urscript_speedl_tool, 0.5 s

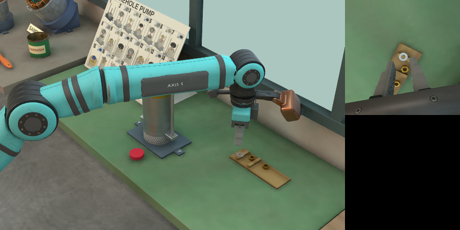R 189 902 1191, -1 100 0, 16 0 99, 26. Camera 1779, 0 57 82, 100 0 0

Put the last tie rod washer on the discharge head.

speedl(in_tool([-0.007, 0.001, 0.035, -0.01, -0.01, 0.10]), a=5)
rq_move(196)
